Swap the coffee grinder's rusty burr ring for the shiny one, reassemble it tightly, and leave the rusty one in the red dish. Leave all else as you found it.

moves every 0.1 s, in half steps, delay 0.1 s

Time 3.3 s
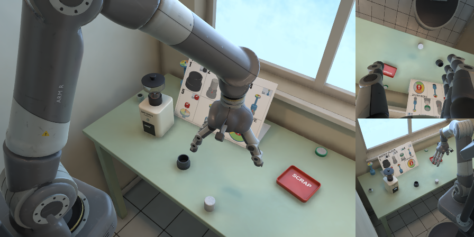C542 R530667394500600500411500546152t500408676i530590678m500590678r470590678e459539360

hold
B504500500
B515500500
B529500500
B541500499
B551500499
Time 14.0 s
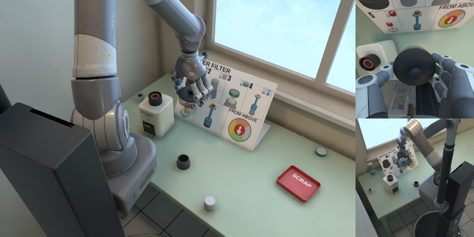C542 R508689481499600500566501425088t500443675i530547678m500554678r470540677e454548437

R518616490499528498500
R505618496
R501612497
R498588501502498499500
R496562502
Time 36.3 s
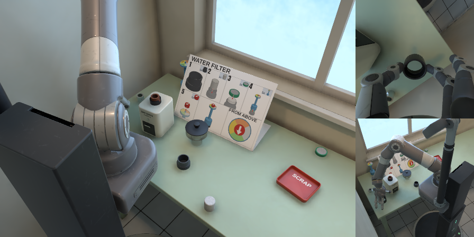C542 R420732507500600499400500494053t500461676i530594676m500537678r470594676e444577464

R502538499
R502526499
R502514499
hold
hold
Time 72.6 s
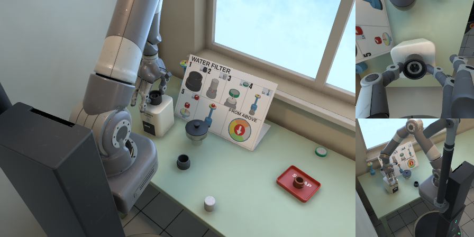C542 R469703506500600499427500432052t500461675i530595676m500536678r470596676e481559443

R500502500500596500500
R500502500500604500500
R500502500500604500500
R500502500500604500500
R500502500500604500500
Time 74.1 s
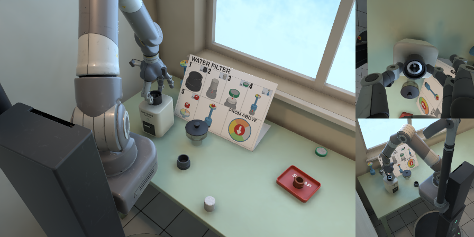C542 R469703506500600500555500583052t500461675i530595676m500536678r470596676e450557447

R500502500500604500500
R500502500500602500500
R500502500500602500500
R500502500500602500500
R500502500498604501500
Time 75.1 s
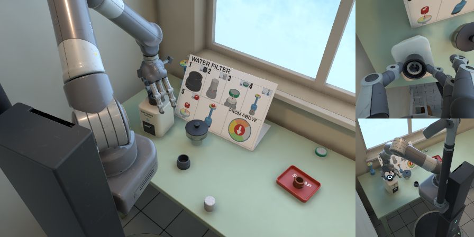C542 R469704506500600500551500414052t500461675i530595676m500536678r470596676e424566451

R500502500500602500500
R500502500500602500500
R500502500500604500500
R500502500500600500500
R500502500500580500500
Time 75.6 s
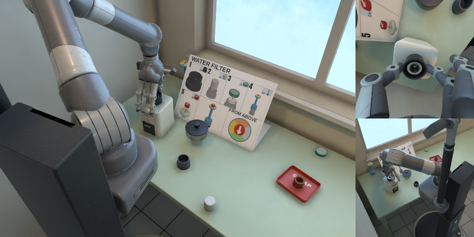C542 R469704506500600500453500412052t500461675i530595676m500536678r470596676e411576453

R500502500500558500500
R500502500500532500500
hold
hold
Rt500512498m500481496r500499500
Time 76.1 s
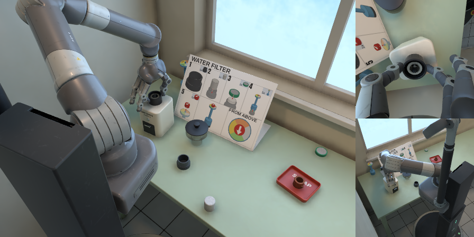C542 R469704506500600500418500443052t500461675i530595676m500536678r470596676e405582453

Rt500504499m500494499
Rt500499500m500501500r500501500
Rt500498500m500502500r500501500
Rt500497500m500503500
Rt500496500m500504500
Rt500493500i500514492m500506500r500514492
Rt500495500i500517491r500521487
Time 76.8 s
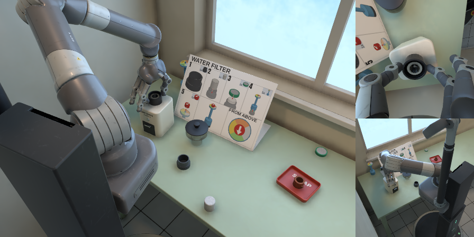C542 R469704506500600500418500442060t500457675i530595676m500541678r470596676e405582453

Rt500497500i500517490m500503500r500520487
Ri500515490r500515489
R500500500500496500500i500513490r500510492
R500500500500476500500i500511492r500508494
R500500500500452500500i500507494
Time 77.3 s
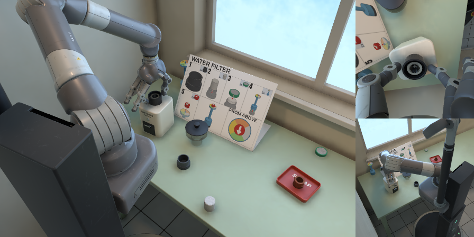C542 R469704506500600500421500439068t500453675i530619661m500544678r470621660e405582453

R502500499500426500500
R502498499500406500500
R502498499500398500500
R499500498500396500500i500503497
R500500500500396500500i500503497
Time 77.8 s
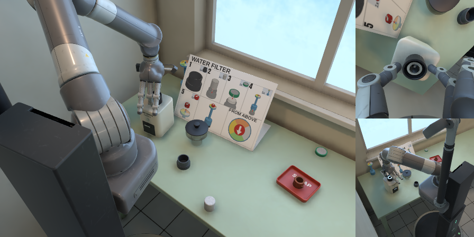C542 R469704506500600500491500400068t500453675i530619662m500544678r470625657e415573452

R502500499500396500500i500503497
R502498499500398500500i500506495
R500498500500398500500
R500500500500396500500
R500500500500396500500
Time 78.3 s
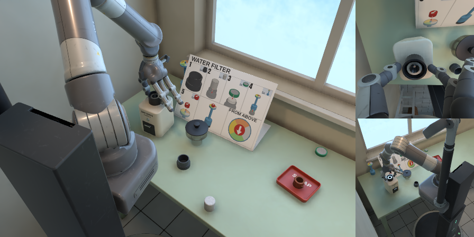C542 R469704506500600500580500440068t500453675i530623659m500544678r470625657e428564451

R502500499500398500500
R500498500500398500500
R500500500500396500500
R500500500498396501500
R502500499498398501500
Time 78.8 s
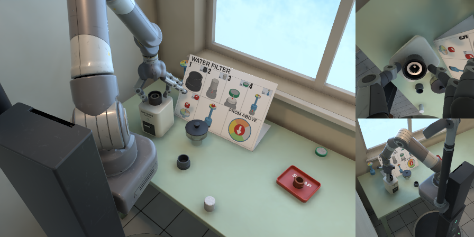C542 R469704506501600500593499537068t500453675i530624657m500544678r470625657e441559449

R500498500501398502500
R499500498501398502500
R500500500500398500500
R500500500500398500500
R500500500500396500500
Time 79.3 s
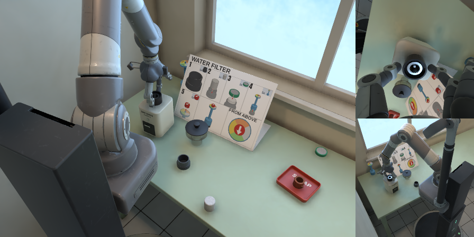C542 R469704506500600500517500598068t500453675i530624657m500544678r470625657e454557447

R502500499500396500500e533500497
R500498500500398500500
R498500501500398500500
R500500500500398500500
R502500499498396501500
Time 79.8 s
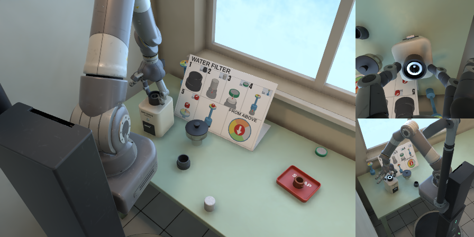C542 R469704506500600500425500567068t500453675i530624657m500544678r470625657e464557446

R500500500498396501500
R500500500500398500500
R499500498500398500500
R499500498500396500500
R500500500500400500500
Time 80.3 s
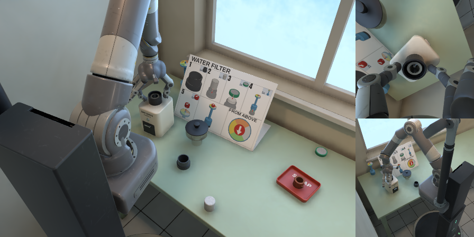C542 R469704506500600500404500471068t500453675i530624657m500544678r470625657e475558444

R500500500500420500500
R500500500500442500500
R500502500500470500500
R500500500500492500500
hold
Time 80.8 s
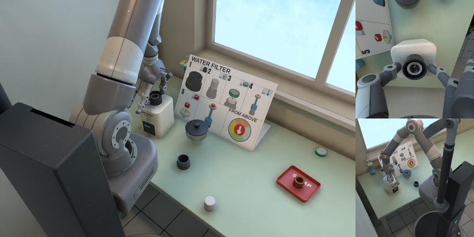C542 R469704506500600500435500424068t500453675i530624657m500544678r470625657e482560443

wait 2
Rt500504500m500496500
Rt500505500m500495500
hold
Rt500505500m500495500
Rt500505500m500495500
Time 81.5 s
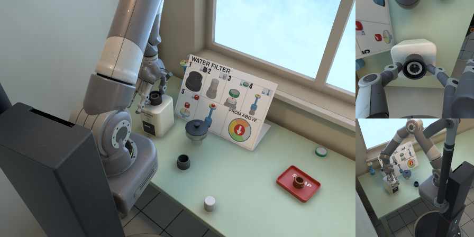C542 R469704506500600500435500424060t500457676i530624657m500540678r470625657e482560443

Rm500495500
Rt500505500m500492499
Rt500516496i500497503m500474493r500497503
Rt500527492i500493506m500459485r500493506
Rt500531490i500491508m500455481r500492506
R502500499500504500500t500532490i500492507m500454481r500492506
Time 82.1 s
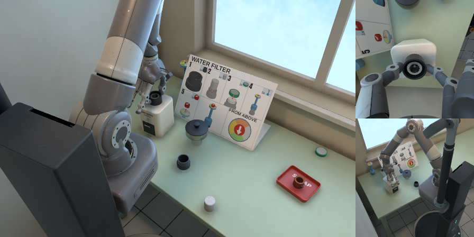C542 R469704506500600500435500424053t500461675i530622659m500536678r470622659e482560443

R500500500500524500500i500492506r500492506
R500500500500548500500i500492505r500492505
R500500500500576500500i500494504r500492505
R500500500500598500500i500493504r500492505e459490507
R500500500500606500500i500492505r500492505
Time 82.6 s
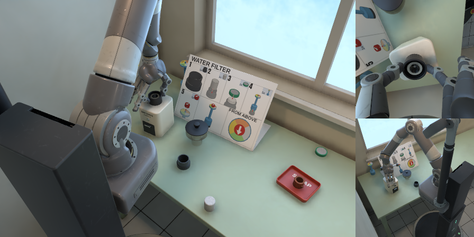C542 R469704506500600500412500453052t500461675i530609669m500536678r470609669e479559444

R500500500500608500500r500492505
R502500499500608500500i500494503r500492504
R500500500500608500500
R500500500500608500500
R500500500500608500500i500497501r500496501
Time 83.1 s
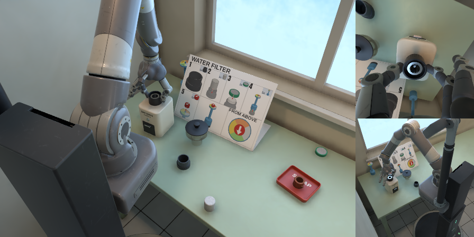C542 R469704506500600500415500553052t500461675i530600674m500536678r470598675e468557446

R500500500499608498500
R500500500499610498500i500496502r500498501
R500500500500608500500
R502500499500608500500
R502500499500608500500e450504506
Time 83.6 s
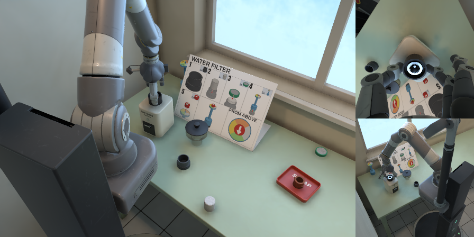C542 R469705506500600500505500600052t500461675i530596676m500536678r470595676e457557447

R500500500500608500500
R500500500500608500500
R500500500500608500500
R500500500500608500500
R500500500500608500500
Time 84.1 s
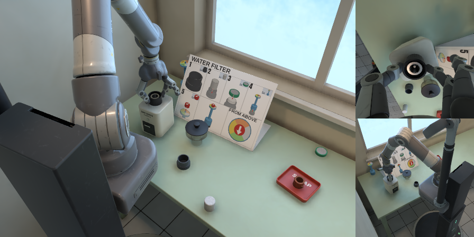C542 R469705506500600500590500544052t500461675i530595676m500536678r470595676e444559449

R500500500500608500500
R500500500500608500500
R500500500500608500500
R500500500500608500500
R500500500500608500500
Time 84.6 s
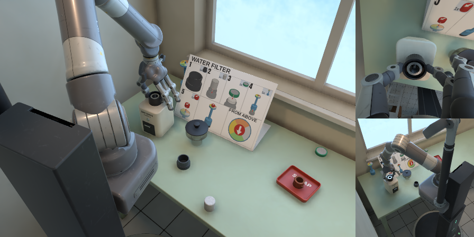C542 R469705506500600500582500442052t500461675i530595676m500536678r470595676e430563451

R500500500500608500500
R500500500500608500500
R500500500500606500500
R500500500500596500500
R500500500500582500500
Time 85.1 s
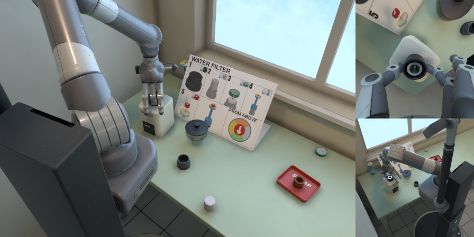C542 R469705506500600500490500400052t500461675i530595676m500536678r470595676e416572452

R500500500500566500500
R500500500500552500500
R502500499500540500500
R503500497500528500500
R502500495500514500500
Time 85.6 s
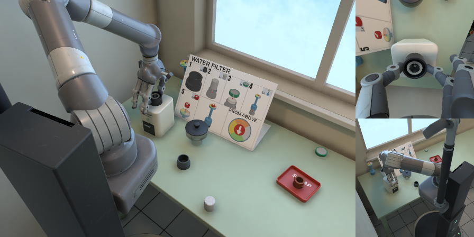C542 R469705507500600500436500423051t500461675i530595676m500536678r470595676e408579453

hold
hold
Rt500520495i500499500m500464490
Rt500506502i500498500m500480498r500499500
Rt500480508i500497501m500510505r500497501
Rt500454503i500497501m500535505r500497501
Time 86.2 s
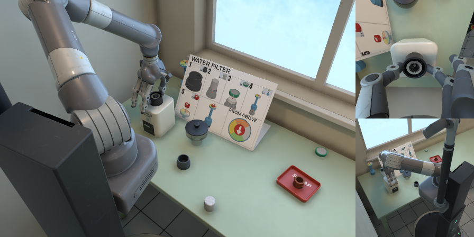C542 R469705507500600500432500427052t500460676i530594677m500535679r470594676e408579453

Rt500451498m500554499r500497501
Rt500462494m500540497r500498501
Rm500522495
Rm500511497
Rt500496498
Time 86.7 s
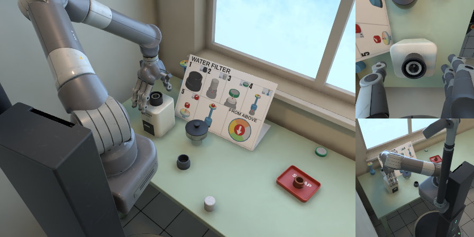C542 R469705506500600500431500427149t500411678i530591678m500583680r470591678e407580453

R502488499t500506499i500490501m500495499r500491501
R502466499t500511499i500487500m500489499r500488500
R524460485500480500500i500488500r500488500
R563472460500446500500t500509499i500489499m500491499r500490499
R594486444500424500500t500507500i500490500m500490500r500490500
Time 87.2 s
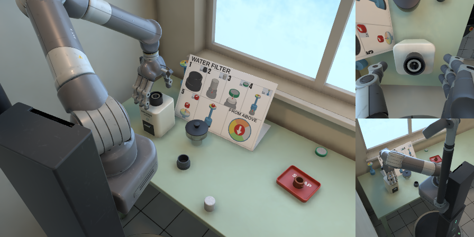C542 R471699505500600500436500423138t500418676i530579678m500579679r470579679e409575451

R603496440498418501500t500507500i500495500m500495500r500496500
R598502440498416501500t500507500i500496500m500495500r500495500
R597508441500418500500t500498500m500499500r500499500
R595518444500422500500t500507502i500492501m500493501r500492501
R584542448500430500500t500502499i500499500m500498500r500498500
